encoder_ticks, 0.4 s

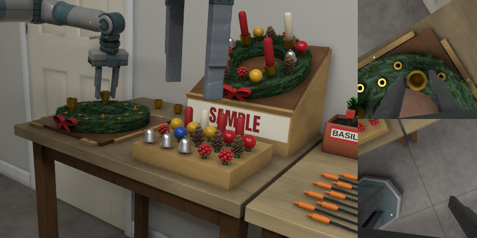R joints -19 124 26 120 -61 76 -140, 457 -393 269, 0 0 -100, 0 -100 0, 128. L joints 93 65 -99 118 -99 96 -28, 500 427 79, -4 24 -97, 99 15 -1, 46. Torso joints 619. Base. Camera 230 -881 358, 38 89 -26, 92 -38 4
1827,3463,2339,3417,1359,2914,458,128,3103,2785,922,3392,926,3145,1729,46,619,0,0,2048

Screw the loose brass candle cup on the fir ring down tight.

1826,3463,2339,3417,1359,2914,457,128,3082,2869,967,3367,1007,3026,1621,46,619,0,0,2048
